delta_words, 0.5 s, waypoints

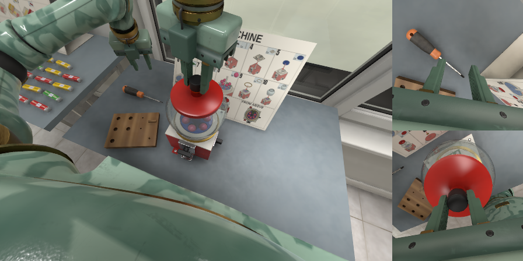R 1 201 215, -2 100 0, 82 1 -57, 31. L -201 330 439, -5 98 21, 99 2 14, 40. Base. Head 21 63. Camera 478, 0 89 45, 100 0 0

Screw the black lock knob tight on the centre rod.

R right 1 down 1 tipnear 1 cw 60 close 31 L right 0 B500500500 E500500
